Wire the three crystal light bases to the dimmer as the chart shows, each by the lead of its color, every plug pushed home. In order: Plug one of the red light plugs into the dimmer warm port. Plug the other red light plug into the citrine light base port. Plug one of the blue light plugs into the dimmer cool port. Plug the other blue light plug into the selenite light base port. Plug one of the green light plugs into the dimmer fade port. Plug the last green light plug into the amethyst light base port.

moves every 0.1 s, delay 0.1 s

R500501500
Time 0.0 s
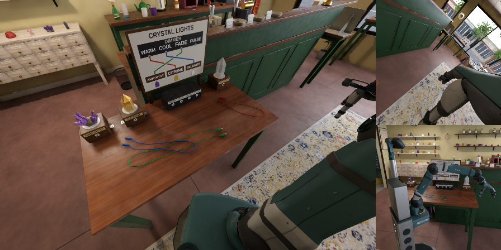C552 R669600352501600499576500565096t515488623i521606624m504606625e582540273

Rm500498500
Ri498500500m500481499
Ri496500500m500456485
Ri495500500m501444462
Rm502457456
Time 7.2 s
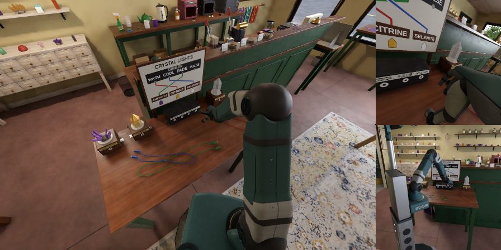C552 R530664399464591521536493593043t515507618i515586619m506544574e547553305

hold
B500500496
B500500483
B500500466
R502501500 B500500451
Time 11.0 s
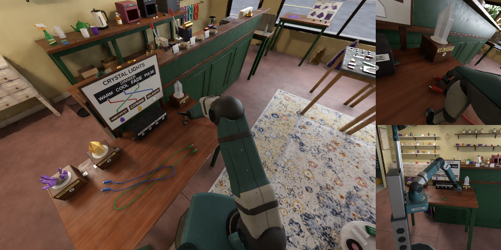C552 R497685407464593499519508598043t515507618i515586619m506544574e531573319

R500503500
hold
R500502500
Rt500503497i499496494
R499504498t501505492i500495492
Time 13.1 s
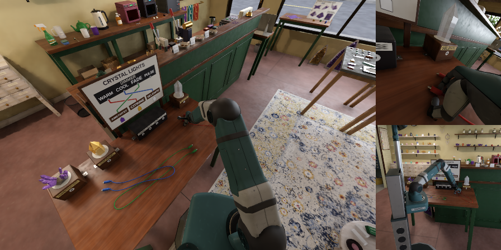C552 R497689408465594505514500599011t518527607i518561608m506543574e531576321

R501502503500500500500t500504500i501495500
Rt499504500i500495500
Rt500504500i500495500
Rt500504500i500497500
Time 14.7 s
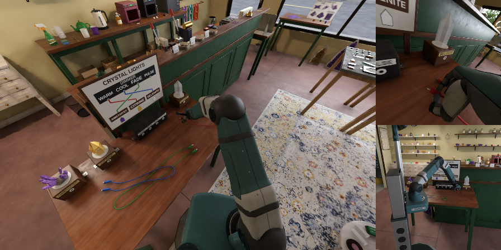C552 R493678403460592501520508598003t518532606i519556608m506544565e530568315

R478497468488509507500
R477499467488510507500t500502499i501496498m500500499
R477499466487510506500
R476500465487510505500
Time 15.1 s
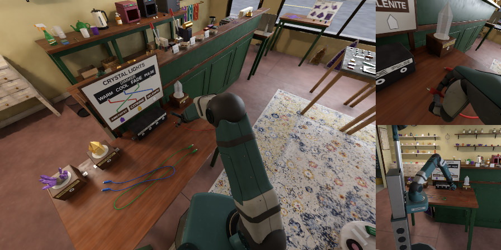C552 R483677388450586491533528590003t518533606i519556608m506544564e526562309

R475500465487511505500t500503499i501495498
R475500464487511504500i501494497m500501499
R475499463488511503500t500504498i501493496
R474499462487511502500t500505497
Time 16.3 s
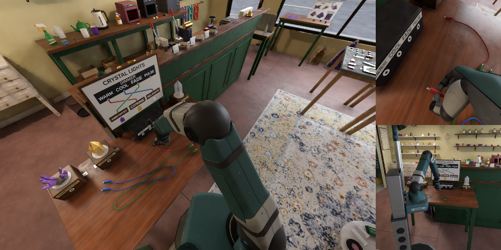C552 R456675348439577480561562550002t518533606i519556608m506545563e513556294

Rm500499501
R500501500500500500500t499501499
hold
hold
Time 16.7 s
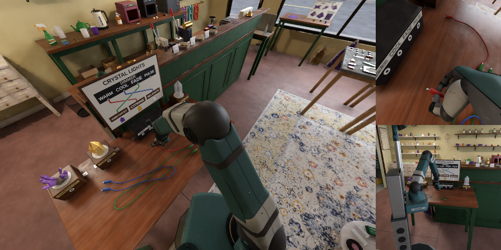C552 R456675348439577479561562550003t517532606i519556608m506544564e513556294

R490504509
R479508518500499500500
R472511524
R469511527501499501500t501503499
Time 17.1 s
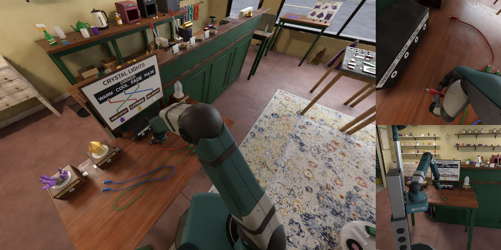C552 R448678355440577479561562550003t517532606i519556608m506544564e508563298

R472509525501499501500i501495497
R476507521t501504498m500501499
R481504517t500504497i501493496
R486502512t500505497
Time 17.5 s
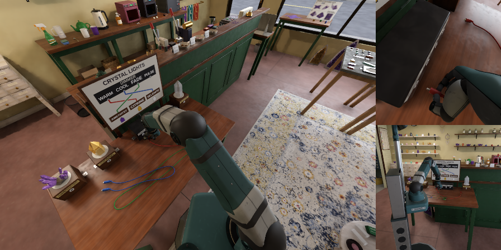C552 R437680364440577478560562551002t518534606i519556608m506545563e503574303

R493501506
R498501502t500503498
Rt500500499i501496498
Ri501497498
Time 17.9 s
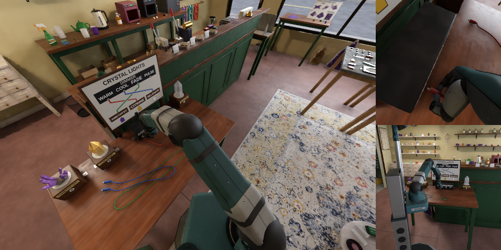C552 R435680366439577478560562551002t518534606i519556608m506545563e502576304

Rm500500501
R499500501
R498500501499501500500t499501499m500499501
R497501502
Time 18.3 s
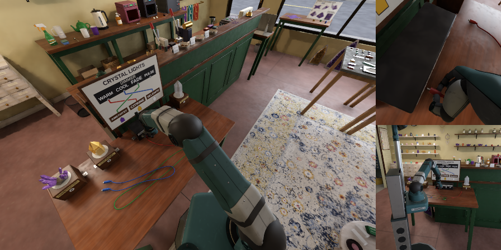C552 R435680366439577479560562550003t518533606i519556608m506545564e501577304

R497502503
R497502502
R498500502500500500500
R498500501
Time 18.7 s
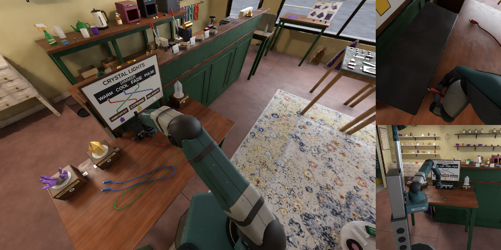C552 R434680367439577479561562550003t517533606i519556607m506544564e501578305

R499501501t501501499i500496498
Rt501502499i500495498
Rt501503498i501494497m500501499
Rt501505497i501492496
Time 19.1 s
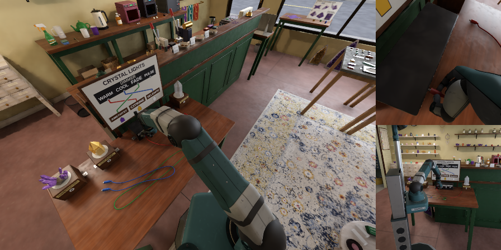C552 R433680367439577479561562550002t517533606i519556608m506545564e501579305

R498501501t502510495i503488493m500500501
R497501502t502513492i503485490m500500501
R496500503m500499500
R495500504t503515492i504483490m500500499
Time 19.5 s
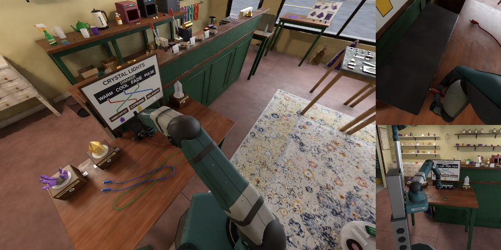C552 R433680368439577479561562550001t517534606i519556607m506545564e500579305

R495500504
R495500504
R494500504
R494500504
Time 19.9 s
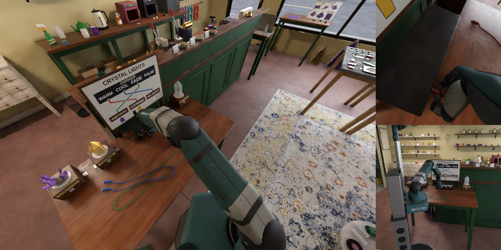C552 R432680368440577478561562550001t516535606i519556608m506545563e500581306

R495500504
hold
hold
R498500501
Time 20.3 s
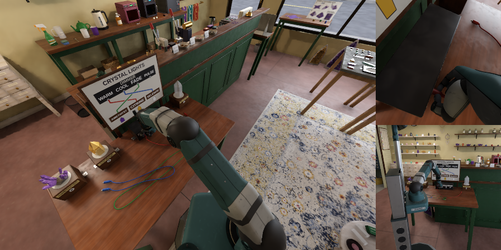C552 R431680369439577479561562550001t516535606i519556608m506545563e499581306

R500500500
R501500498
R503500497
hold
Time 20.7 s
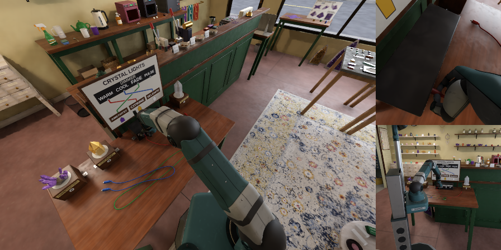C552 R432680368439577479560562550001t518534606i519555608m506545563e501579305

hold
R501500499t502512494i503487492
R500501500t501504498i501495498
Rt500499500i500501500
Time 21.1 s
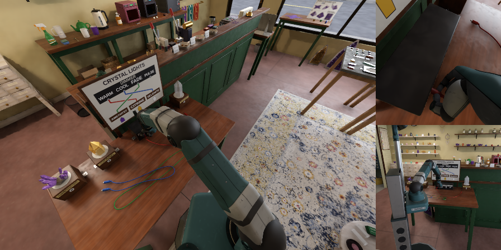C552 R432680368439577479561562550001t518534607i519555608m506545563e500580305

R501500500t500497500i500503500
R506497499500501500500t500495500i499505499
R512492497t498487500i498516498m500499505
R519487490500501500500t499490500i498514499m500498507
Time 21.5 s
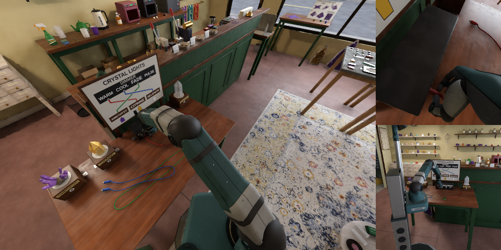C552 R435678367439577479561562550011t518528607i518562608m506544564e502577304

R525485482t499495500i499509500m500498508
R531483476m500500506
R536483476501499500500i500499500m500501504
R540488491504497501500m500501503
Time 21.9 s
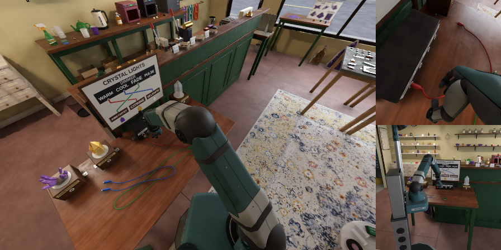C552 R448671358439577480561562550020t517523607i517571608m506543572e510561298

R543494511507495502500
R541500526509494501500
R537504534510493501500
R535506538510492500500
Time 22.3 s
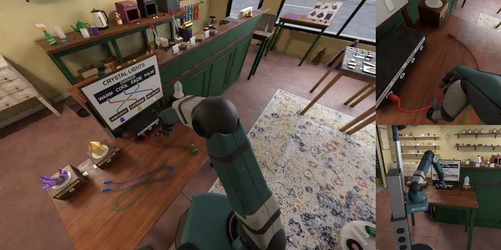C552 R465669368438577485554556563019t517523607i517571607m506544574e519556299

R536506539511493499500
R536505539512493499500
R535505539512493498500
R535506539512493496500
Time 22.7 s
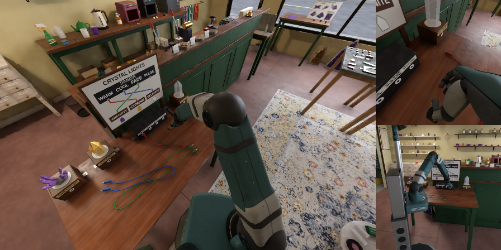C552 R480672385442581491547542577019t517523607i517570607m506544574e526559306

R536506539512493496500
R536505538512493495500
R535505538512492494500
R534505538512493493500
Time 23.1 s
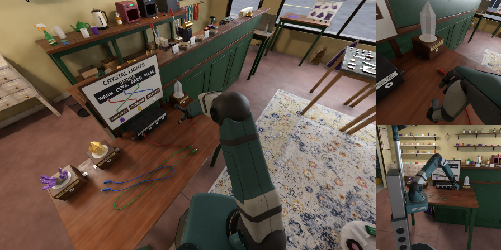C552 R495674402449586500540524588019t517523607i517570607m506544574e532564313

R533506536512493493500
R530505532511494493500
R526504527509495494500
R521504521507496495500
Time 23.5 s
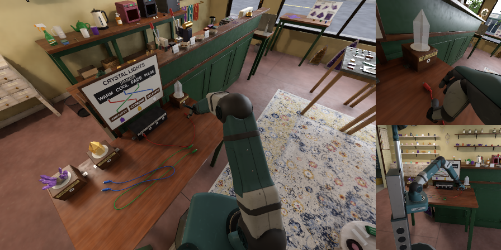C552 R508675416458590509533506594019t517523607i517570607m506544574e537571319

R515503516505497496500
R509501510503499498500
hold
R501501500501500500500
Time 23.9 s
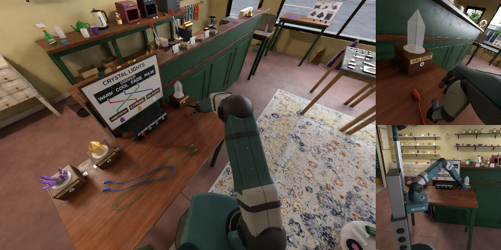C552 R512676421461591512531501595019t517523607i517570607m506544574e539573320

hold
hold
R490506501500498500500
R480512503501497500500
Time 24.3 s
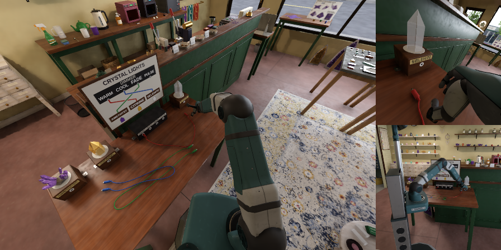C552 R510677421461591512530500595019t517523607i517570607m506544574e538574321

R474515505501496500500
R474516505501496500500
R479517504500497500500
R485518503500498500500
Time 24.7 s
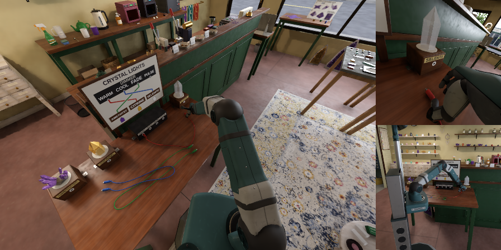C552 R500683423461591511524499597019t517523607i517570607m506544574e533581324

R491516501500499500500
R496513500499500500500
R497507499499500500500
R497503497500499500500
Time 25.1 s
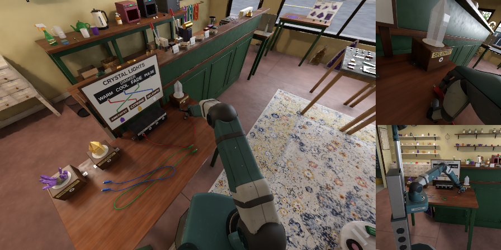C552 R497689423460591509523500597019t517523607i517570607m506544574e532586325

R496501496
R496500497
R496501497500499500500
R496501496
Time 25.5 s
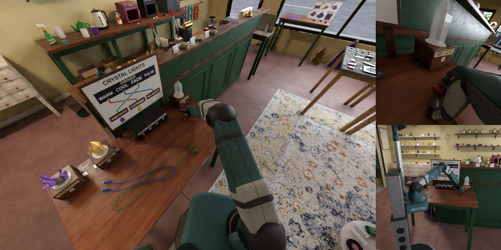C552 R495689422460591509522500598019t517523607i517570607m506544574e531585325

R501501499500501500500
R506501502500502501500
R509501503
R508501503500501500500
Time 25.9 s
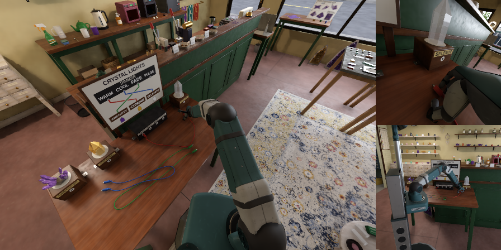C552 R497689422460591510523500597019t517523607i517570607m506544574e532585325

R505501502
hold
hold
hold
R498502500500499500500
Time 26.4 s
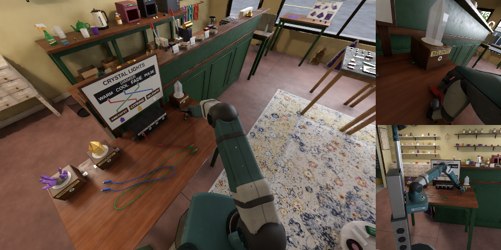C552 R498689423460591510524500597019t517523607i517570607m506544574e532585325

R496503501
R496503501
hold
hold
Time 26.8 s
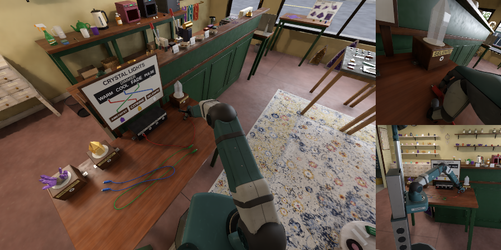C552 R497689423460591509523500597019t517523606i517570607m506544574e532586325

hold
Rt501504500i501495500
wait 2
Rt500503500i500495500
Ri500495500
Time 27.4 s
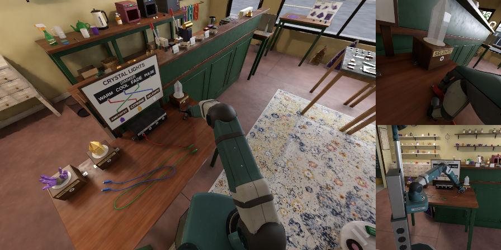C552 R497689423460591509523500597014t518526606i518566607m506544574e532586325

Rt499498500
Rt499496500i500495500
Ri500495500
Ri501495500
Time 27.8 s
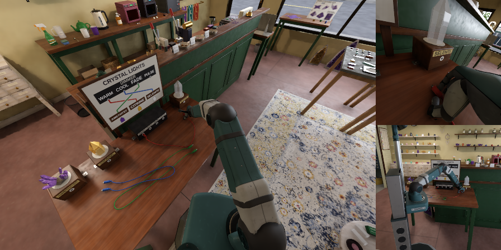C552 R497689423460591509523500597012t517526606i518560608m506544574e532586325

Ri501495500
Ri501495500
Ri501495500
Ri500500499
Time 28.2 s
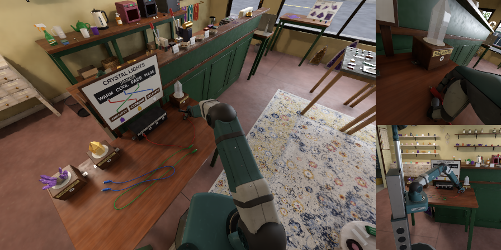C552 R497689423460591509523500597010t517525606i519555608m506544574e532586325

Rt500503499i500498498m500500499
Rt500506499i500496497m500500497
Rt500509498i501493497
Rm500500497
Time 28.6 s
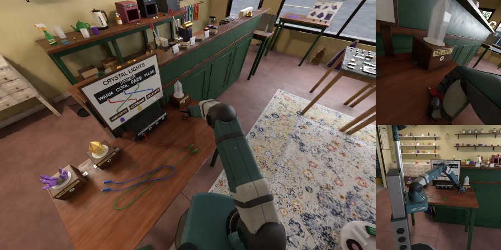C552 R497689423460591509523500597005t517528605i519552606m506544572e532586325

Rt500503499i501495498m500500497
Rt500500499m500500497
Rt500501499i501493496m500500497
Rt500502499m500500497
